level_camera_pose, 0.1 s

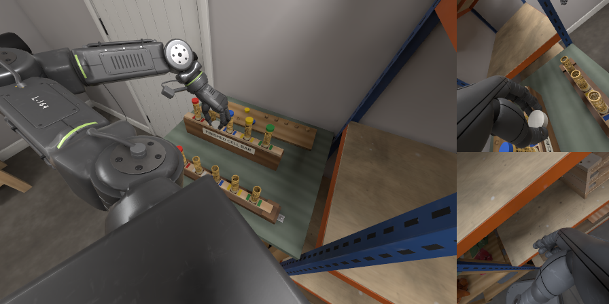R 367 490 -212, -63 48 61, 74 62 28, 81, tips 13 -10 103, 18 89 104, 3 90 105, -11 90 102, -24 88 86. L -37 371 392, 0 100 0, -94 0 34, 21, tips 12 -21 105, 20 -54 106, 5 -55 105, -8 -35 47, -18 -35 43. Base. Head 53 53. Camera 595, 0 80 61, 100 0 0
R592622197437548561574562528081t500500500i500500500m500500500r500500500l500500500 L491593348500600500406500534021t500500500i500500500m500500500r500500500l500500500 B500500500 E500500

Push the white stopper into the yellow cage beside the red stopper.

L479600339500600500409500540006t501490498i499506499m500504498
